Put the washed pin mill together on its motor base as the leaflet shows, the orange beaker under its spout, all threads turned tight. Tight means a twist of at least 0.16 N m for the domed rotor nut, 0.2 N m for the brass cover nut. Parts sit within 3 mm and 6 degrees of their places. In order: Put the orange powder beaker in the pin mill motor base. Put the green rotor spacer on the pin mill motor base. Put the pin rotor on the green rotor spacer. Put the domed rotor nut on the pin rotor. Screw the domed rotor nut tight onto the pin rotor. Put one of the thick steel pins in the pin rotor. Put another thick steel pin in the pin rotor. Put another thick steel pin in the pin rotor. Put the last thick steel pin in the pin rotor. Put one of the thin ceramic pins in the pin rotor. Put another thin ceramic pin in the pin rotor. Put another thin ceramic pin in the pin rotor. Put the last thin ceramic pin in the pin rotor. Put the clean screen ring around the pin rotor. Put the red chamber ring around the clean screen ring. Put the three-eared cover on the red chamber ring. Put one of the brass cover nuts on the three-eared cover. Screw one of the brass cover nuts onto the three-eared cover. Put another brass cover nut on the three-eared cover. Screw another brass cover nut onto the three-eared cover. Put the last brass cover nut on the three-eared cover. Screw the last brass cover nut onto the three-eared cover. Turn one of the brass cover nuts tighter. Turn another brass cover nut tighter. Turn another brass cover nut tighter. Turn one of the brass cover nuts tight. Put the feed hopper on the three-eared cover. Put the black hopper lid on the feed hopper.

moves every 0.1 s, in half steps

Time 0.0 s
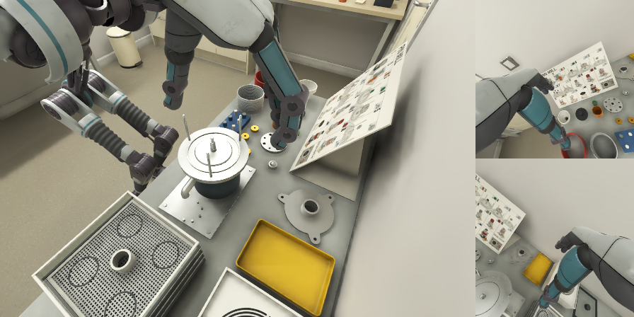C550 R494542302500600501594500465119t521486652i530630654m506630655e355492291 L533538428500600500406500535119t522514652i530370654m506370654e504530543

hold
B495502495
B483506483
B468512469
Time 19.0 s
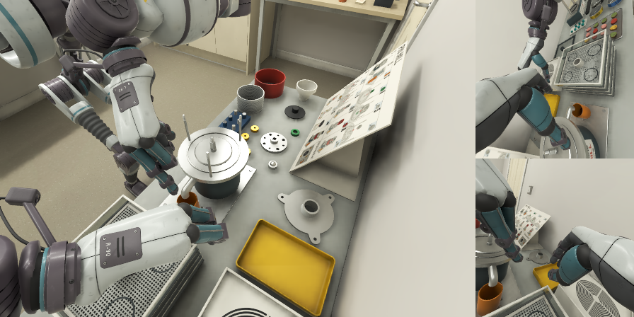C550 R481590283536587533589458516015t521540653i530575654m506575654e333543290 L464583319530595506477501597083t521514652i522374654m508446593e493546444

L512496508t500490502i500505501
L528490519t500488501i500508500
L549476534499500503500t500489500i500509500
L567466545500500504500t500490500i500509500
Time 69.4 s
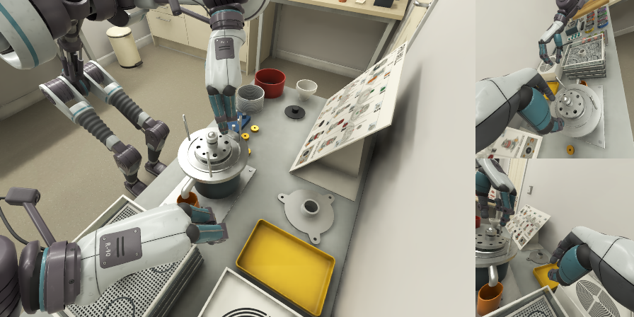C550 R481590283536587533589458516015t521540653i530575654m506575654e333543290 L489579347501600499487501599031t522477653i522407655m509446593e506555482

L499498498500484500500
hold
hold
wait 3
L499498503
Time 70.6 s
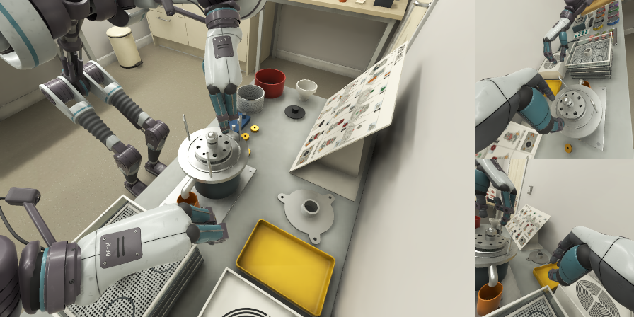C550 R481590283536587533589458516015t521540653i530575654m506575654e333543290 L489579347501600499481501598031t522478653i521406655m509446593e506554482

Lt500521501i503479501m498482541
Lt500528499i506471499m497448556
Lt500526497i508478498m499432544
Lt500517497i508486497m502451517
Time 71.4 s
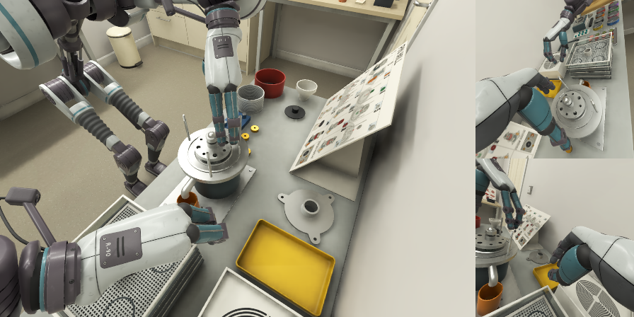C550 R481590283536587533589458516015t521540653i530575654m506575654e333543290 L489579347501600499481501598119t521514652i534370654m509370655e506554482

L498500494500494500500t500491502i500505501m500504500
L495500489500488500500t500488502i500509501m500508500
L495498489500484500500t500486501i500511500m500510499
L498498490500482500500t500489500i500510500m500510500
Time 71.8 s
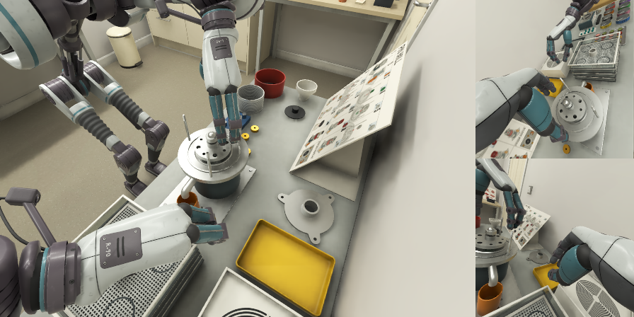C550 R481590283536587533589458516015t521540653i530575654m506575654e333543290 L489579345501600500472501596099t521500654i533382655m509380654e506553480

L499498492500480500500t500490500i500509500m500510500
L499498492500480500500t500490500i500510500m500511500e497484488
L499498492499480498500t500490500i500510500m500511500
L499498494499480498500t500489500i500510500m500511500
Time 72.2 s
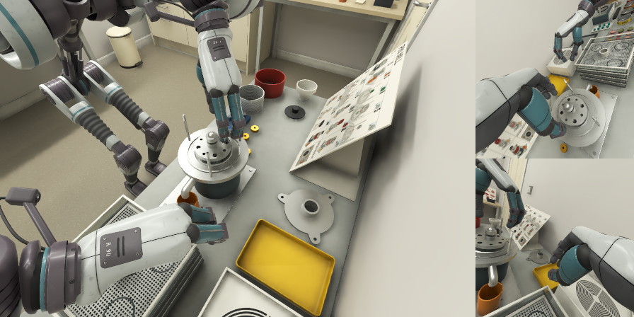C550 R482590283536587533589458516015t521540653i530575654m506575654e333543290 L488578344501600500460501592076t521489653i533393655m509392655e505550477

L499498494500480500500t500491500i500510500m500511500
L499498492500480500500t500491500i500511500m500511500
L499500492500480500500t500492500i500511500m500511500
L499500492500480500500t500491500i500506500m501510500
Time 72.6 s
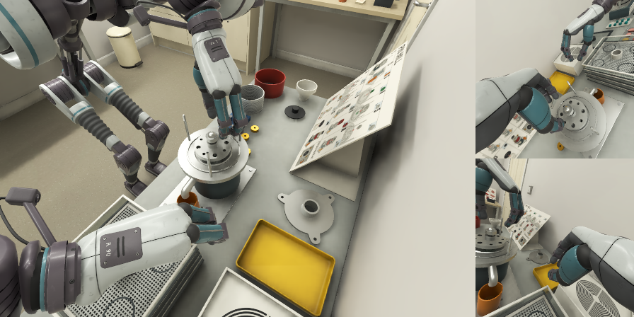C550 R481590283536587533589458516015t521540653i530575654m506575654e333543290 L488578342501600499445501584048t521477654i533408655m509408655e504549474

L499498494502480499500t500498500i500505500m501505500
L499498492502480499500t500497500i500504500m500503500
L496498491500480500500t500499500i500501500e494484481
L497500493500480500500t500495499i500502499m500503499
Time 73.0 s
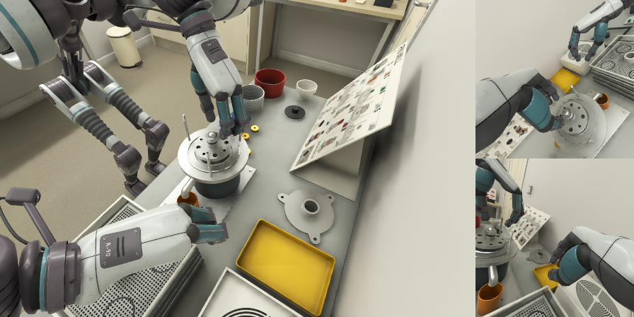C550 R482590283536587533589458516015t521540653i530575654m506575654e333543290 L488578340500600500433500574041t521473654i533412655m509412655e503547470

L498498494499480498500t500498500i500501500m500501500
L497498493500480500500t500497500i500502500m500501500
L497500493500480500500t500501500i500500501m500499500
L497500493500480500500t500501500
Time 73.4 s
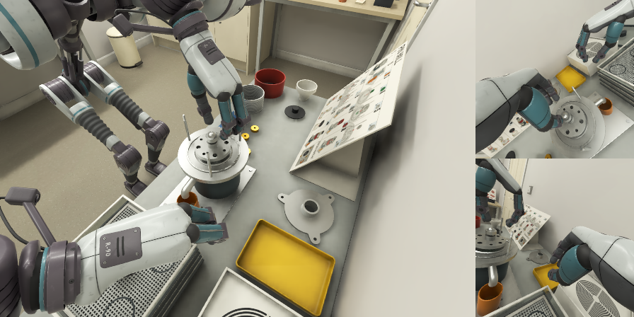C550 R481590283536587533589458516015t521540653i530575654m506575654e333544290 L487578339500600500423501564037t521471653i533413655m509413654e502545465

L497500493500480500500t500501500
L497500493500480500500
L495500493501480497500i500500499
L494500496501480497500e490488476
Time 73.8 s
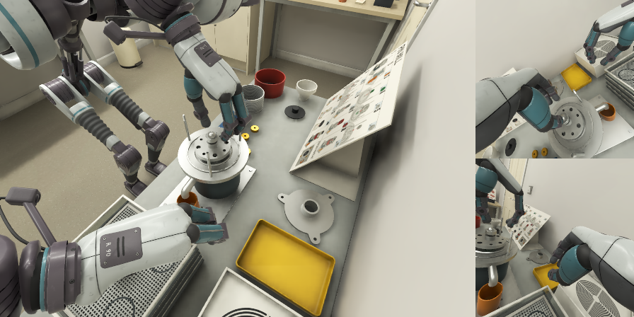C550 R482590283536587533589458516015t521540653i530575654m506575654e333544290 L487578338501600500415501553038t521471653i533413655m509413654e500544460

L492502497500480500500
L493504499500480500500
L493506499500480500500
L494504501500480500500e491490480
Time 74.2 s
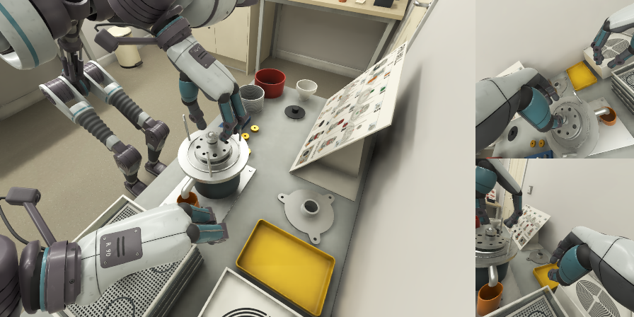C550 R482590283536587533589458516015t521540653i530575654m506575654e333543290 L485578337501600499408501538038t521471653i533413654m509413654e498543456

L494504502500480500500e491470489
L494502502500480500500e487458486
L494498502500480500500
Re499504498 L493508505503480501500e489474485
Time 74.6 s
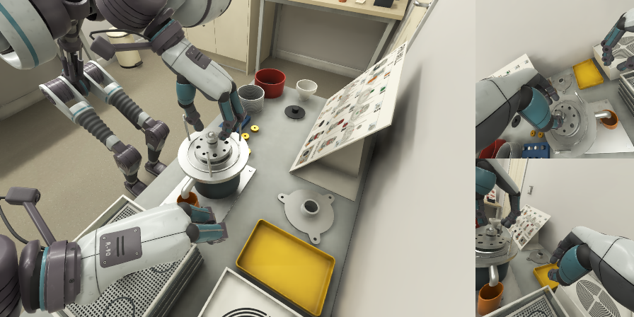C550 R481590284536587533589458516015t521540653i530575654m506575654e333543290 L484579338500600499403500524038t521471653i533413654m509413654e496537453

L497504503500480500500e489460489
L498504505500480500500
L494512507500482500500e490484487
L494518507500486500500e492482491
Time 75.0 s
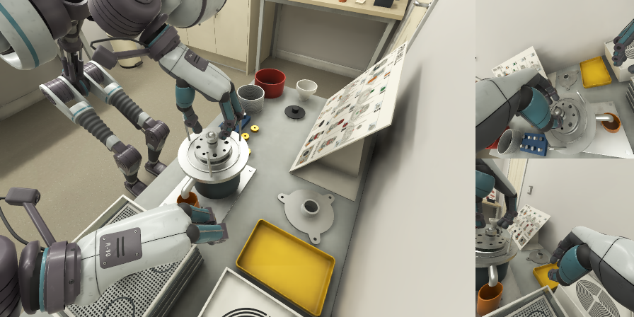C550 R481590283536587533589458516015t521540653i530575654m506575654e333544290 L483581339500600499401501510038t521471653i533413654m509413654e494532451

L495524504e493476499
Re500500500 L499528503500498500500e497490497
L501520502
L502502499500500500500
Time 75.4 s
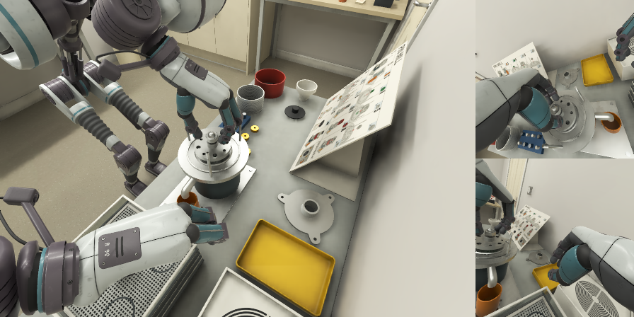C550 R482589283536587533589458516015t521540653i530576654m506575654e333543290 L483585339501600499400501508038t521471653i533413654m509413654e493529451

hold
hold
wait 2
L497500499t500499500i500499500
L497502499t500493499i500502500m500502500
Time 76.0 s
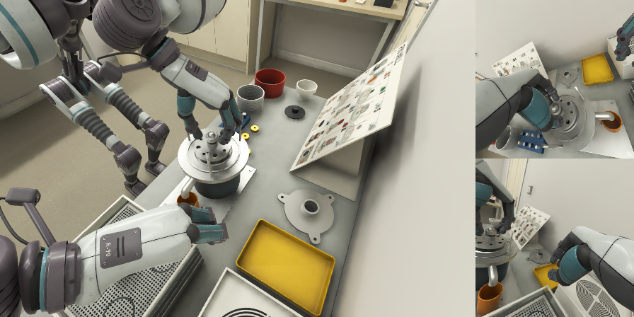C550 R481590283536587533589458516015t521540653i530576654m506575654e333544290 L482586340501600500400501508038t521471653i533413654m509413654e494530451

L497502499500502500500t500499500i500500501m500501500
L500502500500504500500t500497500i500503500m500504500
L500500500500506500500t500497500i500505500m500504500
L500500500500506500500i500506500m500504500
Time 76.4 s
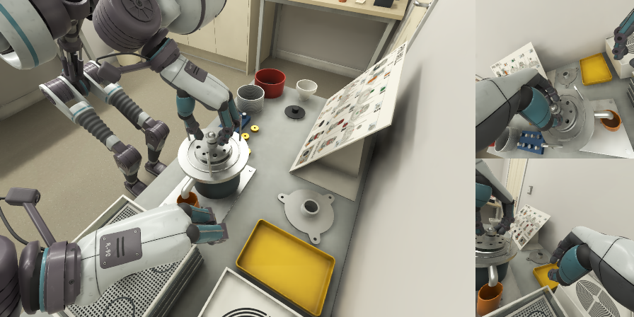C550 R481590283536587533589458516015t521540653i530576654m506575654e333543290 L482586339501600500401501511030t522467653i533416654m509416654e494530451

L500500500500506500500t500496500i500505500m500504500
L500500500500506500500i500505500m500504500
Lt500497500i500505500m500504500
Lt500497500i500505500m500499500
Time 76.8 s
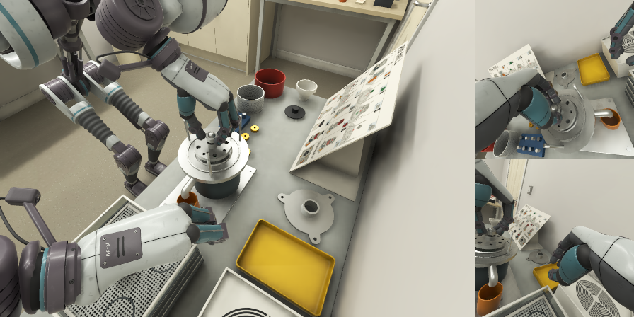C550 R482590283536587533589458516015t521540653i530576654m506575654e333544290 L482586339501600500401501515022t522463653i533422655m509420654e494530452

Lt500496500i500505500m500499500
Lt500495499i500503499m500503499
L500500500500502500500t501486496i499507497m499510497
L500500500500512500500t502483494i498509496m499511496
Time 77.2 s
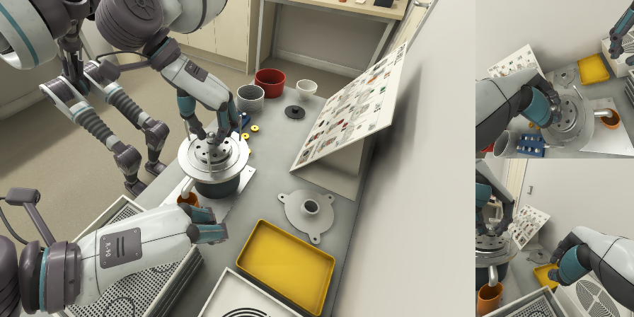C550 R481590283536587533589458516015t521540653i530576654m506575654e333544290 L482586339501600500401501515018t521461653i534424655m509420654e494530452

L500500500500526500500t502480493i498510497m499512496
L501500502500542500500t503477492i498511496m500513495
L501498502500554500500t502476492i498512496
L500500500498560501500t502474490i498513495m500513494
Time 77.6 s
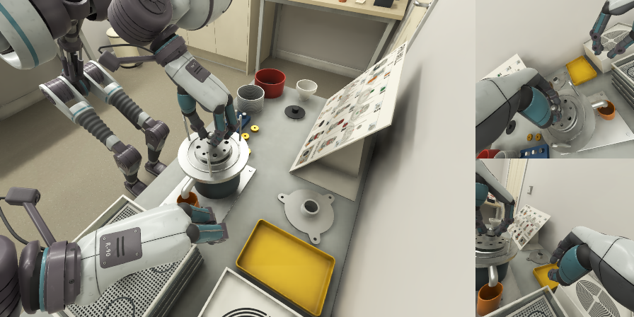C550 R481590283536587533589458516015t521540653i530576654m506575654e333544290 L482586340501600500409501542015t522460653i534426654m508422654e498532459

L500500500498562501500t503470488i498514495m500515494
L500498500499562503500t503468487i497515495m499516493
L502498499501562502500t504466486i497515494m499517493
L501500497500562500500
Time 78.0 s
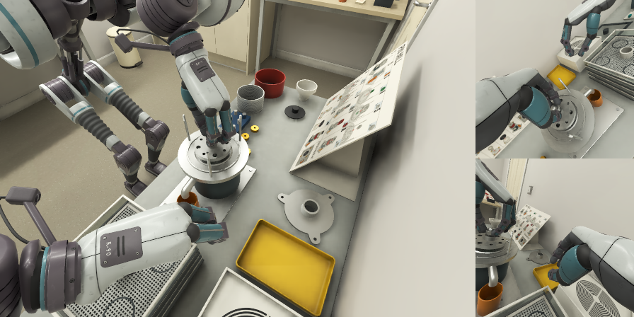C550 R482590284536587533589458516015t521540653i530576654m506575654e333544290 L482586340501600500437500577014t522460653i533427654m508423654e502538470

L501500497498562501500
L500498500499562503500
L501500497501562502500
L501500497501562502500
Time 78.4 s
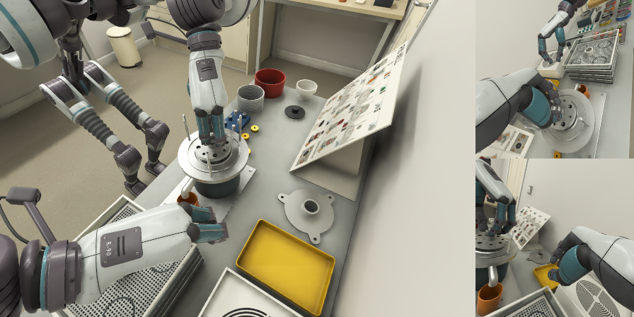C550 R482590284536587533589458516015t521540653i530576654m506575654e333543290 L482586340501600500472500596014t522460653i534427654m508423654e505544476

L499500498499562503500
L499500498499562503500
L498500496501562502500
L498500496501562502500
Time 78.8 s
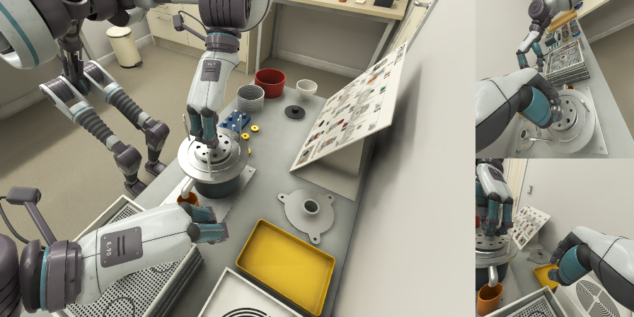C550 R482590284536588533589458516015t521540653i530576654m506575654e333543290 L483586340501600500522500598014t523460653i534427654m508424654e505552475

L498500496501562502500t502466485m500515493
L498500496501562502500
L498500496500562500500
L498500496500562500500
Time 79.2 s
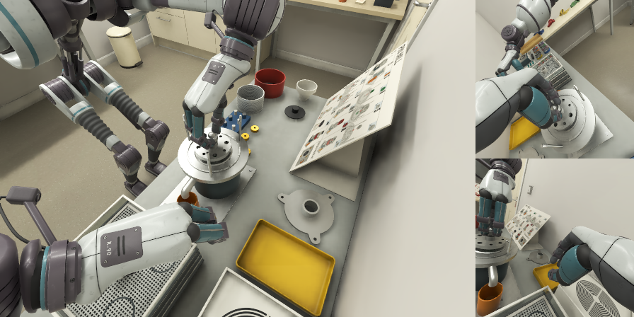C550 R482590284536588533589458516015t521540653i530576654m506575654e333543290 L483586340501600499562500578014t523460652i534427654m508424654e503559467

L497500497503562501500
L497500497503558501500
L496500495503550501500t500466486
L495500498502530499500
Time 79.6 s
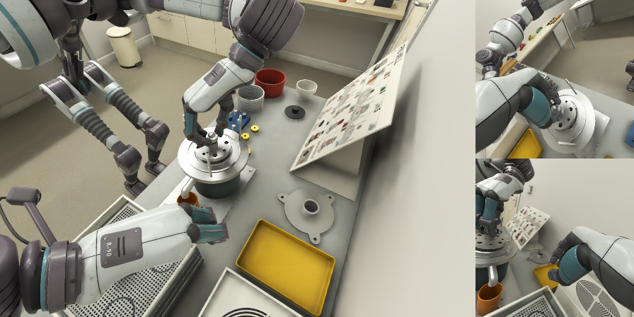C550 R482590283536588533589458516015t521540653i530576654m506575654e333543290 L483586340500600498588501547014t523460652i534427654m508424654e499562456

hold
hold
L500500500500500500500
hold
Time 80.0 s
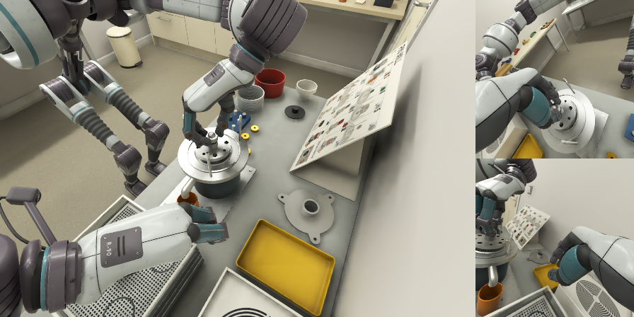C550 R482590284536587533589458516015t521540653i530576654m506575654e333543290 L483586340500600498590500543014t523460652i534427654m508424654e498562455

hold
hold
L500500500500500500500
hold
hold
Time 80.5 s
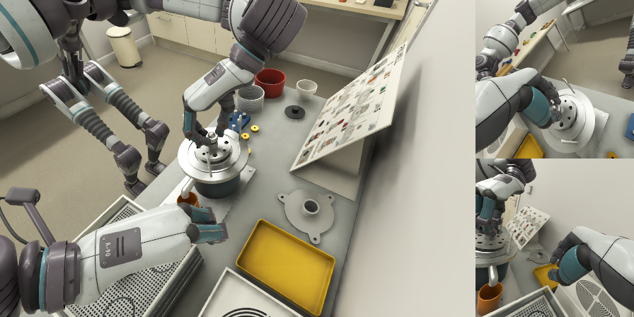C550 R481590283536587533589458516015t521540653i530576654m506575654e333544290 L483586341500600497590501543014t522459652i534427654m508423654e499562455

hold
L499500498t500469488i497514495m500515493
L497500497503496501500t500484495i499507498m500507497
L494500496504494500500t501500500i501500500m500501500
L494500496504494500500t500500499i500499500m500499500
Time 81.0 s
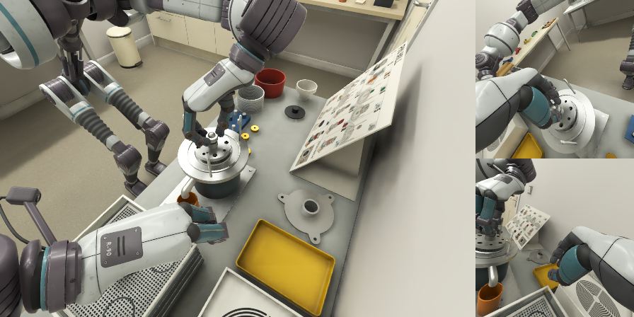C550 R482590284536587533589458516015t521540653i530576654m506575654e333543290 L483586340500600498589500545017t522462653i535426654m508423654e499562455

L497500497503494501500t500500499
L497500499502492499500i499499500m500499500
L497500499502492499500t500499500i500498500m500498500
L497500499500494500500t500503500i500494500m500494500
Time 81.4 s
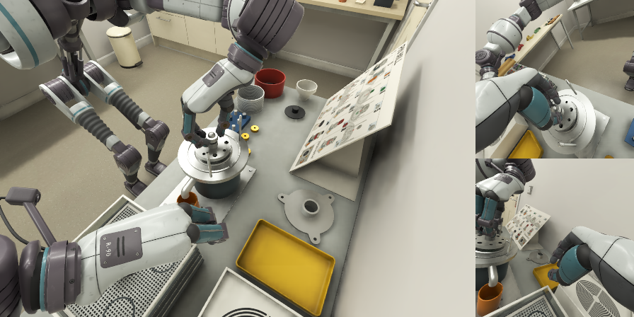C550 R482590283536587533589458516015t521540653i530576654m506575654e333543290 L483586340501600499587500549022t522465653i534424654m508421654e499562456

L498500501501494502500t499507500i500489500m500491500
L498500501500492500500t499507500i500491500m501494500
L500500500500492500500
L500500500500494500500t500501500
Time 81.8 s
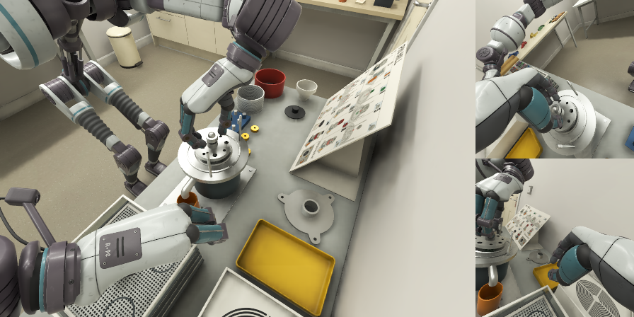C550 R481590283536587533589458516015t521540653i530576654m506575654e333544290 L482586340500600499585500553037t521471653i534414654m509414654e499562457

L500500500500494500500
hold
Li500500501
hold
hold
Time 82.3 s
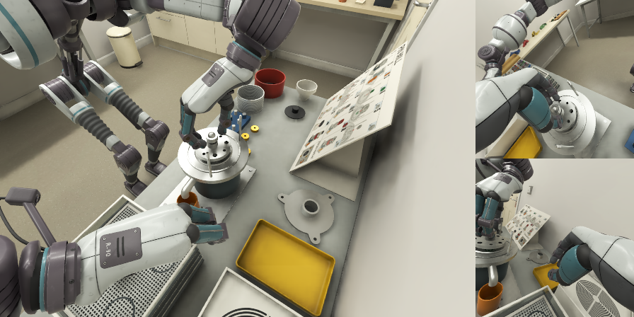C550 R481590283536587533589458516015t521540653i530576654m506575654e333544290 L482586340500600499583500555037t521471653i534414655m509414654e500562458

L503500503500488500500
L507500506501472502500e512496534
L505500507501448502500e519490555
L502498504500426500500e522486567
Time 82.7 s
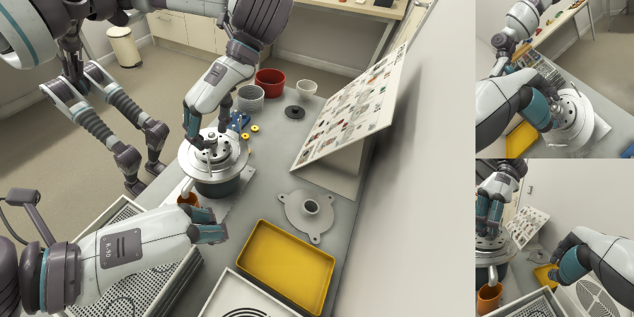C550 R482590283536587533589458516015t521540653i530576654m506575654e333543290 L483586341500600500570500571037t521471653i534414655m509414654e502561464

L498498501498416501500
L496498500498416501500e516466558
L496500500497420499500
L496498500497422499500
